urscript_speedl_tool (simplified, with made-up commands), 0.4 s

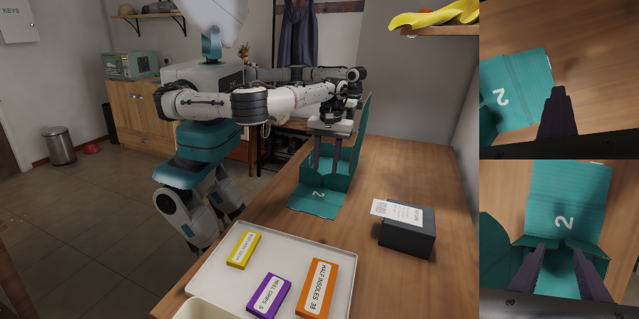R 270 438 818, 1 100 -1, -88 1 48, 47. L 465 461 1167, -1 100 -1, 59 1 81, 0. Base. Camera 519, -1 44 90, 100 2 0

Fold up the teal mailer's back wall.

right: speedl(in_tool([0.000, 0.000, 0.000, 0.00, 0.00, 0.00]), a=5)
right: rq_move(158)
left: speedl(in_tool([0.007, 0.028, 0.038, -0.01, 0.01, -0.12]), a=5)
left: rq_move(255)
set_base([0.000, 0.000, 0.000])
